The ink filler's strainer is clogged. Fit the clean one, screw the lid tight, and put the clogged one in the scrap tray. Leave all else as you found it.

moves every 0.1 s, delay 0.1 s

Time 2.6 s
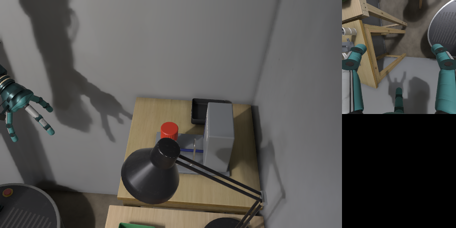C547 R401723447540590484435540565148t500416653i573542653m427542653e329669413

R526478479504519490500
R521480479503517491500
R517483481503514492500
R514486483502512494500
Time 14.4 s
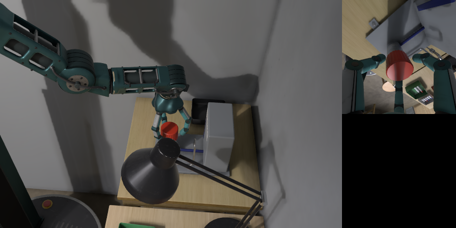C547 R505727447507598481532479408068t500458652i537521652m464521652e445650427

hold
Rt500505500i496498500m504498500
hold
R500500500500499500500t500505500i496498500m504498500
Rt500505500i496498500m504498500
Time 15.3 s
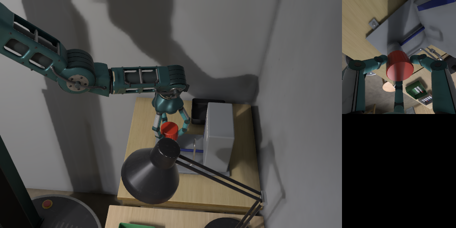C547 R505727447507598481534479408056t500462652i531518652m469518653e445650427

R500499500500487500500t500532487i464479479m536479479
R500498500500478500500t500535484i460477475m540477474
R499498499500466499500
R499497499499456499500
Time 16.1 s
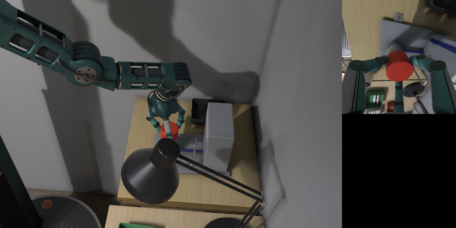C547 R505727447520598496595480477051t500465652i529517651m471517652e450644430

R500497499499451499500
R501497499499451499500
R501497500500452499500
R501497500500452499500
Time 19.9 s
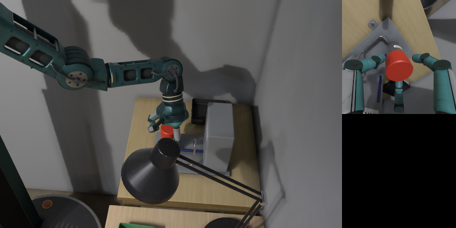C547 R505727447495598520477479595067t500458652i536521652m464521652e443650431

R499500500500548500500
R500500500500549500500
R500500500500549501500
R500499501501549500500
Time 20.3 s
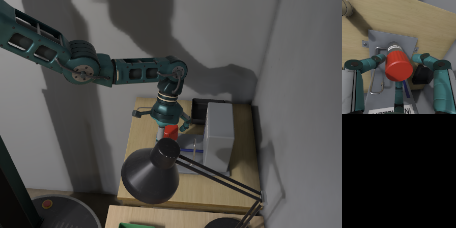C547 R505727447512598517555479581067t500458652i536521652m464521652e449644432

R500499501501549500500
R499500500500548500500
R500500500500548500500
R500500500500549500500
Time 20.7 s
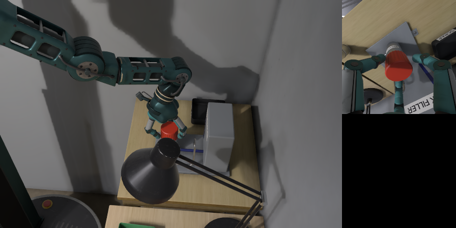C547 R505727447520598507593479531067t500458652i536521652m464521652e451643431

R500500500500549500500
R500500500501549500500
R501500500501548500500
R501500500500549500500
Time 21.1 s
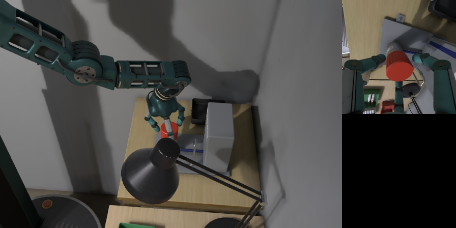C547 R505727447518598490585479451067t500458652i536521652m464521652e448646428

R500500500500547500500
R500500500501538500500
R500500500500527500500
R500500500500515500500
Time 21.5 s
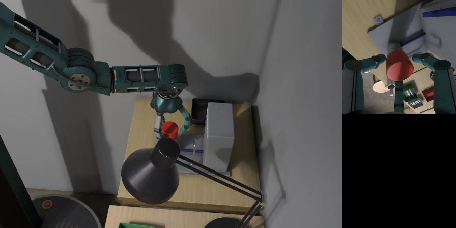C547 R505727447508598481540479411067t500458652i536521652m464521652e445650427

hold
hold
hold
Rt500504500i496498500m504498500
hold
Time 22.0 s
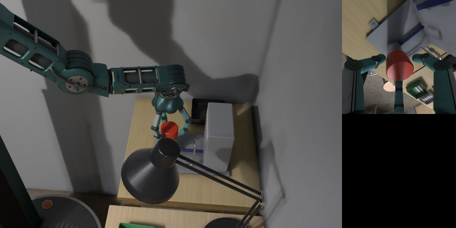C547 R505727447507598481532479408067t500458652i536521652m464521652e445650427

R500500500500499500500t500504500i496498500m504498500
Rt500504500i496498500m504498500
R500500500500499500500i496498500m504498500
Rt500499500i501500500m504498500
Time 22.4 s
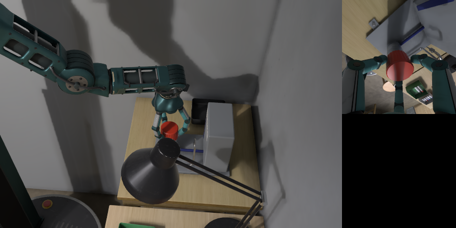C547 R505727447507598481533479408057t500463652i532518652m469518652e445650427

R500499500500498500500t500500501i499500500m501500500
R500499500500495500500t500513496i483490494m516491494
R500499500500487500500t500526490i468481484m531482484
R500499500500477500500t500534484i459476474m540477473
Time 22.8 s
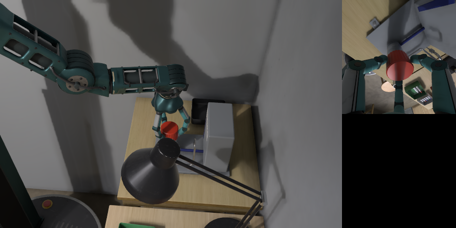C547 R505727447508598481537480409054t500464652i531518652m470517652e445650427

R500498499500466500500
R500497499500457499500i460477475m539477474
R500497499499452499500
R500497499499451500500
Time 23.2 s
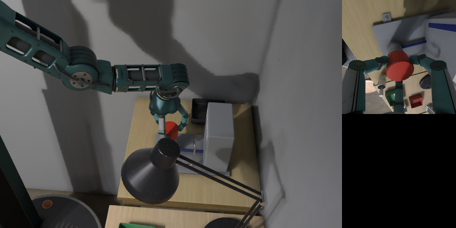C547 R505727447516598487575480437051t500466651i530517652m471516652e447647428

R501497499500452500500
R501497500500452500500
R501497500500451499500
R501497500500451499500
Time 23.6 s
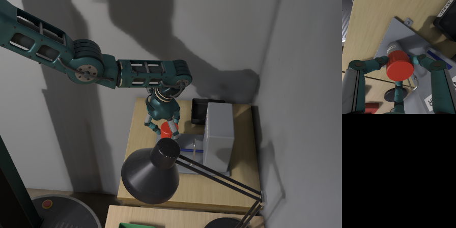C547 R505727447520598503597480513051t500466651i530517652m471516652e451643431

R501497500500452499500
R501497501500451499500
R501497501500451499500
R501497501500451499500
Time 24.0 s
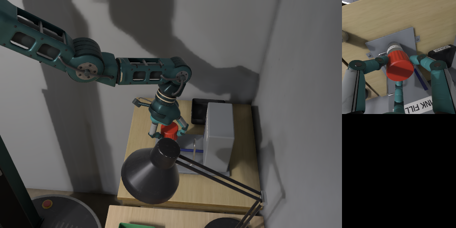C547 R505727446513598516563479575051t500466651i530517652m471517652e449645432

R501497501500451499500
R501497501500452499500
R500497502500452499500
R500497502501451499500
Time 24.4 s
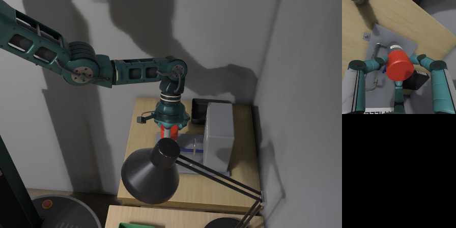C547 R505727447498598520496480598051t500466651i530517652m471516652e444649432

R500497502501451500500
R500497502501451500500
R499497502501451499500
R499497502501451499500t500531486i460478474
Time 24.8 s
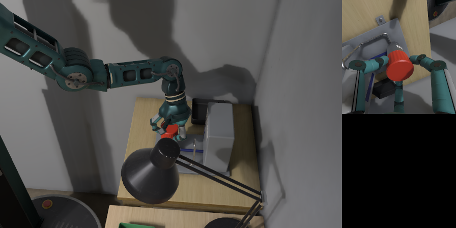C547 R505727447486598515438479576051t500466651i530517652m471516652e441652431

R499497502501451500500i460478474
R499497501501453500500i460478475
R499497501501462500500i460478474
R499497501501473500500i460478474
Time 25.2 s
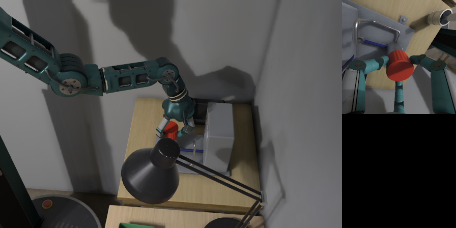C547 R505726447479598500402479508051t500466651i530517652m471516652e438655428

R499497500501485500500i460478474m540478474
Ri459478474m540478474
Ri459479474m540478474
Ri459479474m540478474
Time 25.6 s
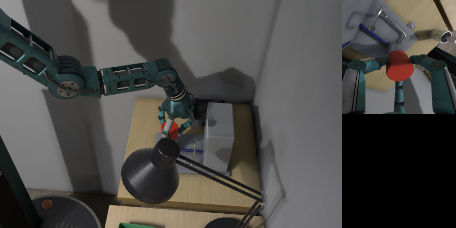C547 R505726447480598497403480489051t500466651i530517652m471516652e437655428

Rt500524491i468483483m532483483
R499498500t500508497i488494496m512494496
R499499500t500499500i500500501m500500501
R499499500500501500500t500499500i501500500m499500500
R499500499500504500500t500499500i501501500m499501500
R499500499500512501500t500499499i501501499m499501499
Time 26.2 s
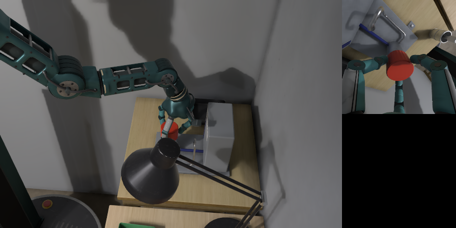C547 R505726447480598498402480491056t500464652i532518653m469518653e437655428

R499500499500522501500t500496500i504502500m495503500
R499500499500534500500t500495501m495503500
R499500500500543500500t500495501
R500500500500548500500t500498501
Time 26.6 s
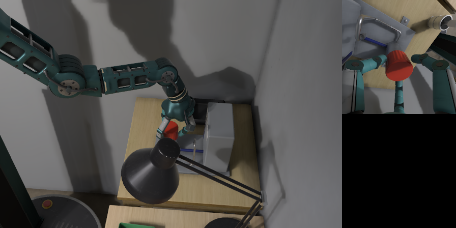C547 R505726447479598504405479522063t500460652i535520652m466520652e438655428

R500500499500549500500
R500500499500549500500t500501500
R499500500500549500500
R499500501500549500500
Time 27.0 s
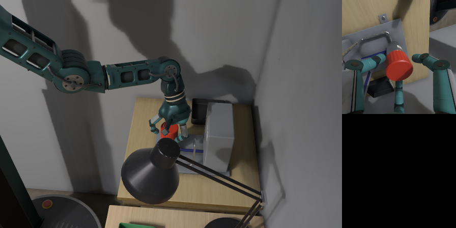C547 R505726447489598518452479585067t500458652i536521652m464521652e442651431

R499500500500548500500
R499500500500549500500
R500499500500549500500
R500499500500549500500
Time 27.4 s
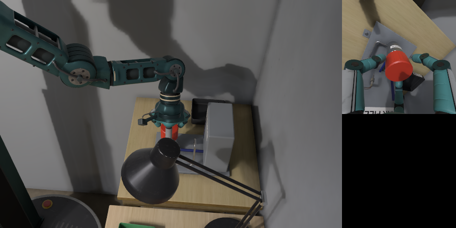C547 R505726447505598520522479595067t500458652i536521652m464521652e446647432

R500500500500548500500
R500500501500548500500
R499500500500549501500
R500499500501549500500
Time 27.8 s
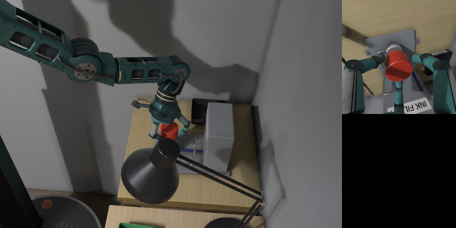C547 R505726447517598512581479555067t500458652i536521652m464521652e450643432

R500499501501549500500
R500500500500549500500
R500500500500549500500
R500500500500549500500
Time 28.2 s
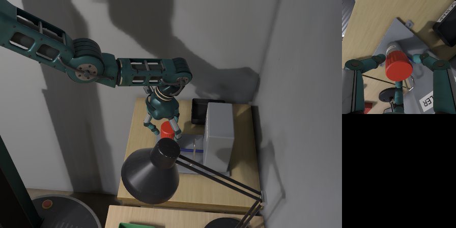C547 R505726447521598499598479495067t500458652i536521652m464521652e450644430

R501500500500548500500
R501500500501548500500
R500500500501547500500
R500500500500539500500
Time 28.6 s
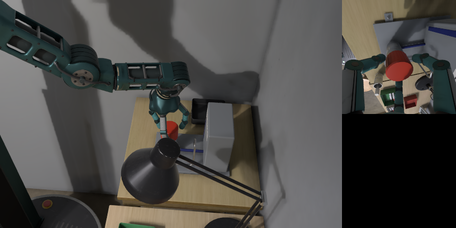C547 R505726447513598484562479424067t500458652i536521652m464521652e446649427

R500500500500528500500
R500500500500514500500
R500500500500504500500
R500500500
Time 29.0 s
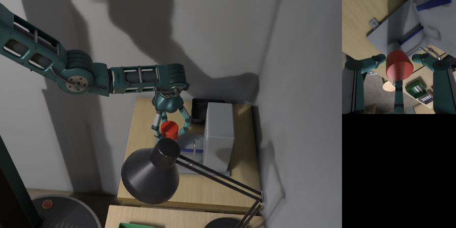C547 R505726447507598480532479408067t500458652i536521652m464521652e445650427

hold
Rt500503500i498499500m502499500
Rt500505500i496498500m504498500
hold
R500500500500499500500t500505500i496498500m504498500
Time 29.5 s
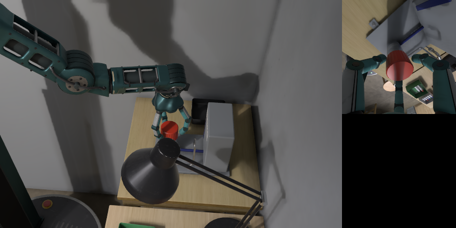C547 R505726447507598481532479408061t500462652i533519652m466520652e445650427

Rt500502500i496498500m504498500
R500500499500498500500t500499500i496498500m504498500
R500500499500495500500t500501500i499500500m501500500
R500500500500487500500t500514496i484491494m515491494
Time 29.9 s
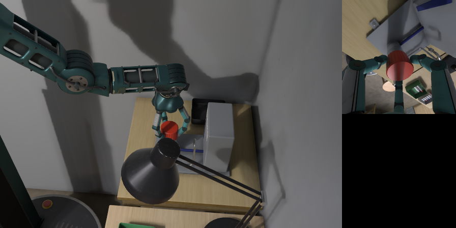C547 R505726447507598481534479408056t500463653i531518653m469518653e445650427

R499499500500477500500t500528489i469482484m530482484
R499498499500466500500t500536483i460476474m540477475
R499497499500457500500
R500497499499452500500t500534484m538478476
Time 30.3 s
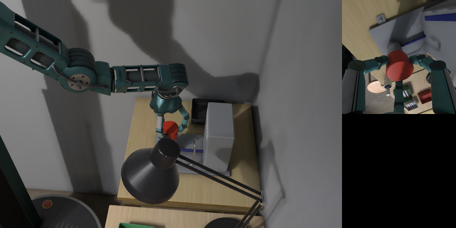C547 R505726447514598486569480430051t500465652i529517652m472516651e447647428

R500497499499451499500
R500497499500451499500
R500497500500452500500
R500497500500452500500
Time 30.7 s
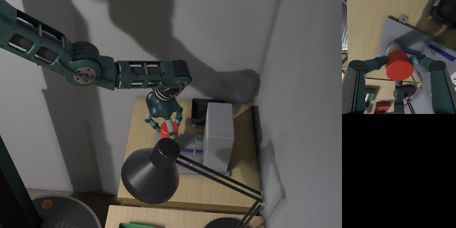C547 R505726447521598498597479486051t500465652i529517652m472516651e449645429

R500497500500451499500
R501497500500451499500
R501497500500452499500
R501497500500452499500
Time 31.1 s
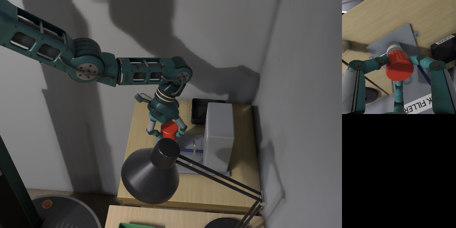C547 R505726447516598512581480555051t500465652i529517652m472516651e450644431

R501497501500451499500
R501497501500451499500
R500497501501451499500i461476474m537478476
R500497501501452499500i461476474m537478476
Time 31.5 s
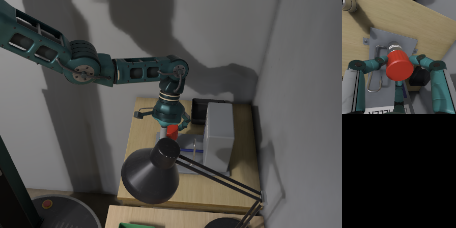C547 R505726447504598520523480595051t500465652i529517652m472516651e446647432

R500497501500452499500i461476474m537478476
R500497501500451500500i461476474m537478476
R500497501501451500500i461476474m537478476
R500497501501452500500i461476474m537478476
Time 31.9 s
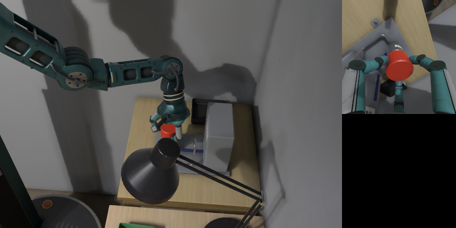C547 R505726447488598516445480581051t500465652i529517652m472516651e441652431

R499497501501452500500i461476474m537478476
R499497501501451500500i461475474m537478476
R499497501501453500500i461475474m537478476
R499497501501462500500i461475474m537478476
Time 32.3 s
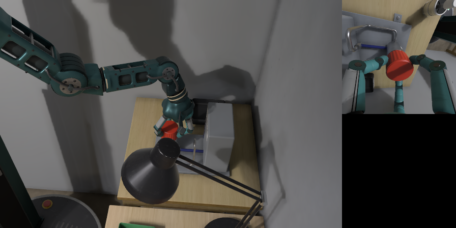C547 R505726447480598504405479523051t500465652i529517652m472516651e437655428

R499497500500473500500i461475474m537478476
R500497500500485500500i461475474m537478476
Ri461475474m537478476
Ri461475473m537477476
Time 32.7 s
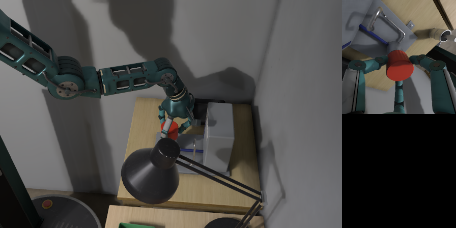C547 R505726447480598497403480489051t500465652i529517652m472516651e437656428

Ri461475473m537477476
Rt500526490i469480483m529482485
R499498500t500509497i489493496m511493496
R499499500t500499500i500500501m500500501
R499500500500501501500t500499500i501500500m499500500
R500500500500503501500t500499500i501501500m499501500
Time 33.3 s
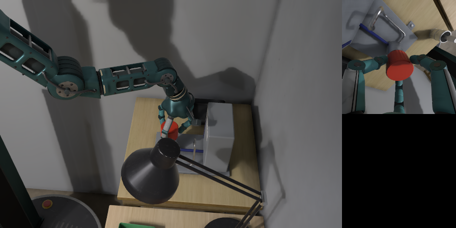C547 R505726447480598498403480489055t500463652i531518653m470517652e437656428

R500500499500512500500t500499499i501501499m499501499
R499500499500522500500t500496500i504503500m495503500
R499501499500534501500t500495501m495503500
R499500499500544501500t500497501
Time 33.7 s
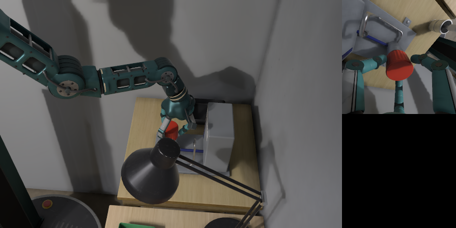C547 R505726447479598505405479521064t500459652i534520653m466520652e438655428

R499500499500548500500
R499501499500549500500
R500500500500549500500
R500499500500549500500
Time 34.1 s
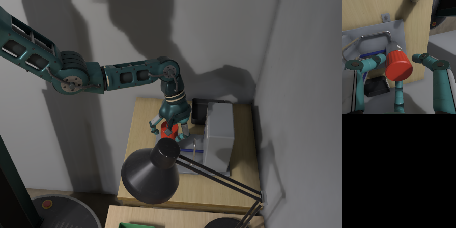C547 R505726447488598517444479580067t500458652i536521653m464521652e441652430

R499500500500549500500
R499500500500548500500
R499500500500548501500
R500499500500549501500
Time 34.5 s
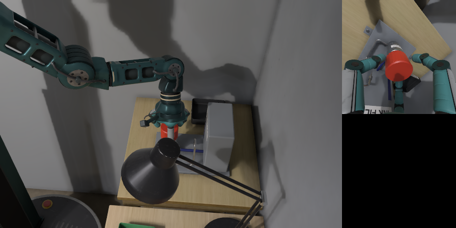C547 R505726447503598521513479597067t500458652i536521653m464521652e445648432

R500500500500549500500
R500500500500549500500
R500499501500549500500
R499499501500549500500
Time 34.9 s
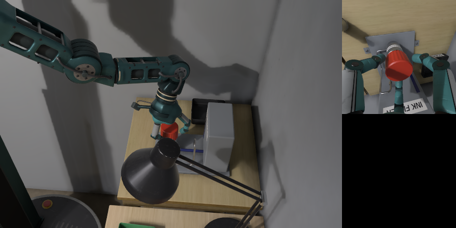C547 R505726447516598513575479562067t500458652i536521653m464521652e449645432

R499500500500548500500
R500500500500549500500
R501500500501549500500
R501500500501549500500
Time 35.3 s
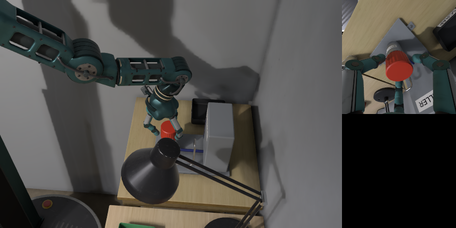C547 R505726447521598499598479495067t500458652i536521653m464521652e450644430

R500500500500548500500
R500500501500548500500
R500500500501549500500
R500500500501548500500
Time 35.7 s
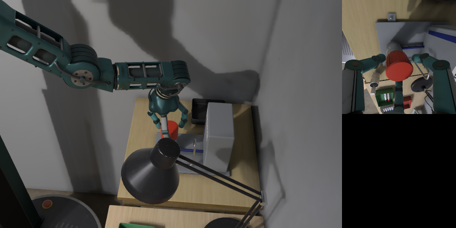C547 R505726447515598485568479430067t500458652i536521653m464521652e447648428

R500500500500538500500
R500500500500527500500
R500500500500515500500
hold
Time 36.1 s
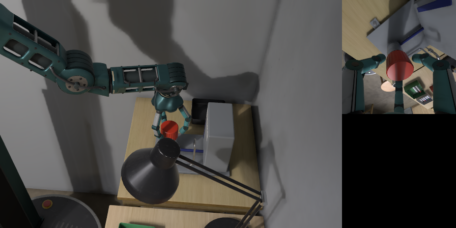C547 R505726447507598481533479408067t500458652i536521653m464521652e444650427

hold
hold
Rt500503500i497498500m502499500
R500500500500499500500t500505500i495497500m504498500
Rt500505500
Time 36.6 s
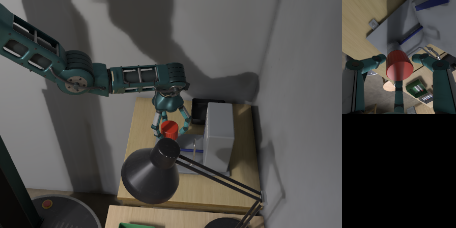C547 R505726447507598480532479408064t500460652i534520653m465520652e444650427

R500500500500499500500t500505500i495497500m504498500
R500500499500497500500t500505500i495497500m504498500
R499500499500495500500t500500499i499500500m504498500
R499499499500487500500t500507498i491495497m507496498
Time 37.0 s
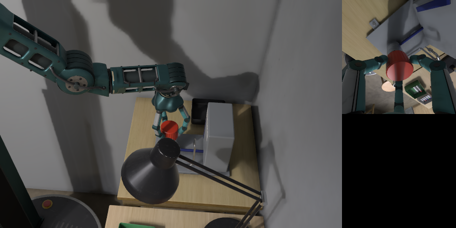C547 R505726447508598481535479409056t500464653i530518653m468518652e444650427

R499499499500478500500t500521493i475486489m523487491
R500498499500466500500t500533486i462478476m536479479
R499498499500456500500t500535483i459476472m539477475
R499497499500452500500i460476473
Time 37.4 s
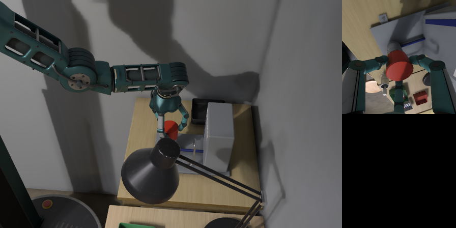C547 R505726447516598487575479437051t500465652i529517652m471517652e447648428

R500497499499452500500t500534484
R500497499499452500500
R500497499500452499500
R500497499500451499500
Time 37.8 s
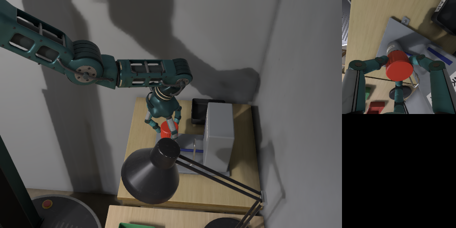C547 R505726447520598501598479503051t500466652i529517652m471517652e450644430

R501497499500451499500
R501497499500452500500
R501497500500452499500
R501497500500451499500
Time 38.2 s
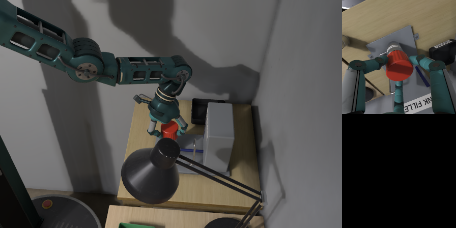C547 R505725447514598515570480569051t500466652i529516652m471517652e449645432

R501497500500451499500
R501497500500451499500
R501497501500452499500
R501497501500452499500
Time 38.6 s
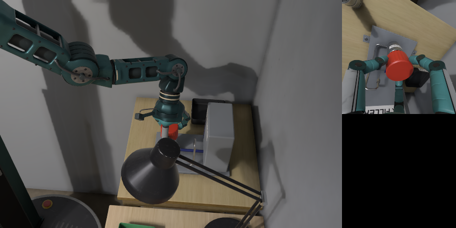C547 R505725447502598520514480597051t500465652i529516652m471517652e446648432

R501497501501451500500
R501497501501451500500
R501497501501451500500
R500497502501451499500
